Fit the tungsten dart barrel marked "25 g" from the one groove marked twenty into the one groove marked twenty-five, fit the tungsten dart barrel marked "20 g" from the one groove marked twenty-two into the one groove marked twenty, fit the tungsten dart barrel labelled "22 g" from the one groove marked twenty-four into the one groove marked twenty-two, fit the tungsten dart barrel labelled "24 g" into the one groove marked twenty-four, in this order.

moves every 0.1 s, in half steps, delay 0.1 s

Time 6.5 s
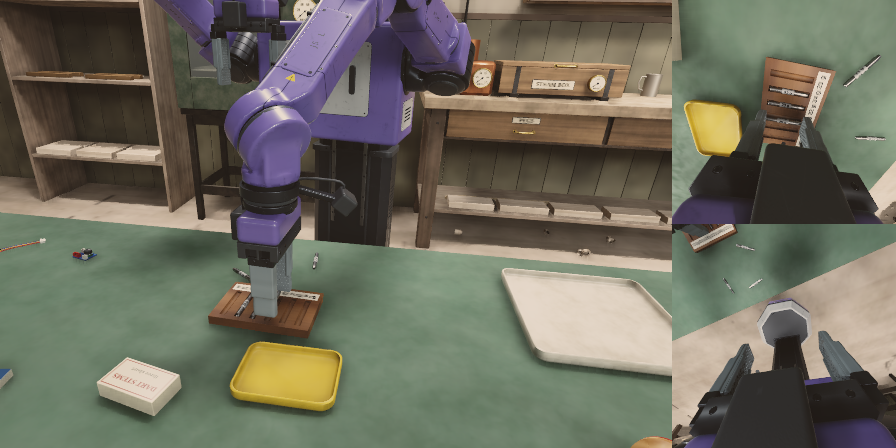C523 R463516437500600500406500535094e398459490 L481577365499600500520500598049e519476425

L500512500
L500508500
L500504500500500500510
hold
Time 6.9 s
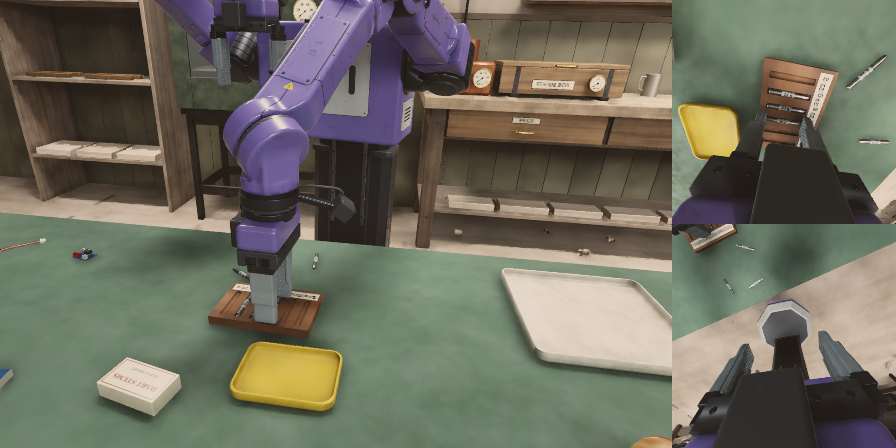C523 R463516437500600500406500535094e398459490 L481579365500600500520500598059e519478424

hold
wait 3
L500492502
L500482502
L493468503
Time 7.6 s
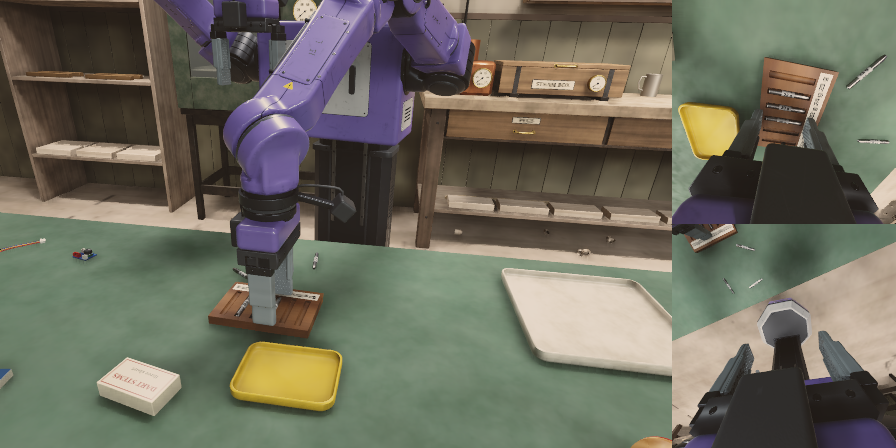C523 R463516437500600500406500535094e398459490 L481577365500600500520500598059e519477425

L487464504
L477478503e504498499
L474500505
L481516504
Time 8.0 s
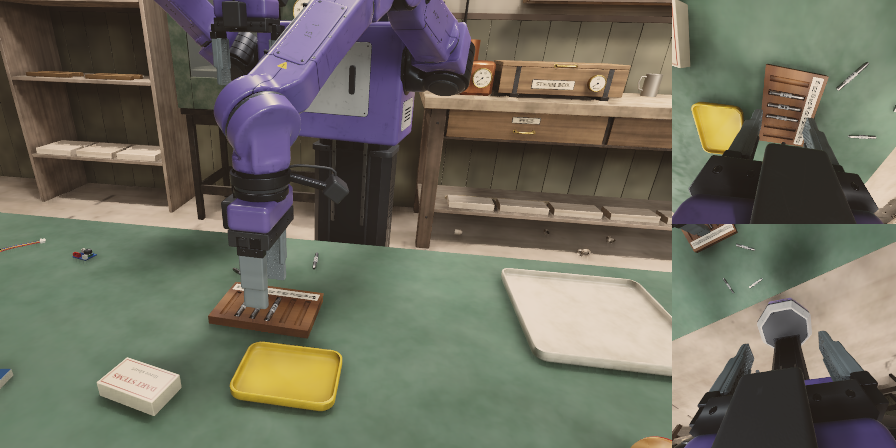C523 R463516438500600500406500535094e398459490 L478573366500600500520500598059e519475425

L491520502
hold
L500506500
hold
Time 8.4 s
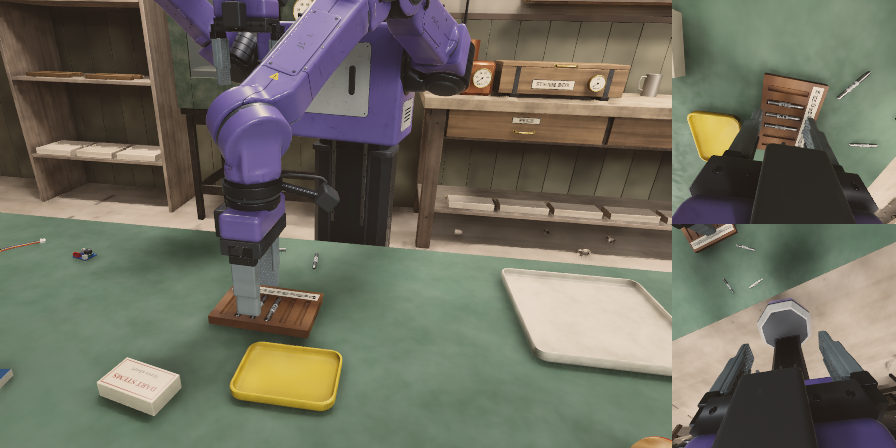C523 R463516437500600500406500535094e398459490 L476576366500600500520500598059e518478424

hold
hold
L500504500
L498508500
L498512500
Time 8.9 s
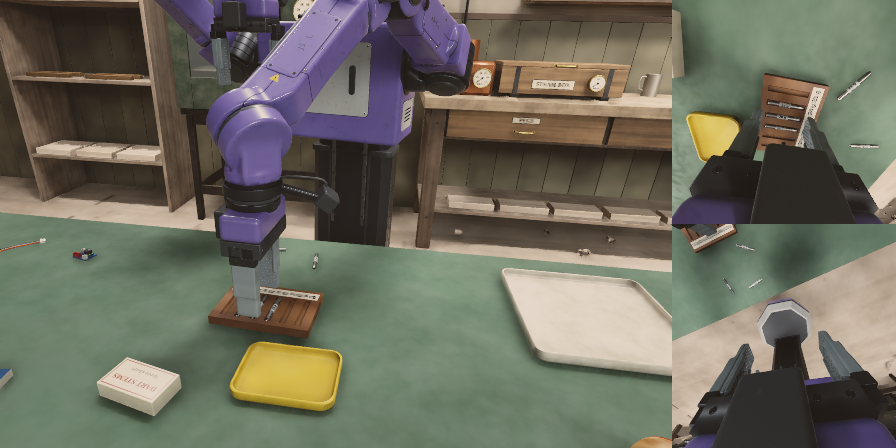C523 R463516437500600500406500535094e398459490 L476577366500600500520500598059e518478424

L500510500
L500508500
L500506500
L500504500
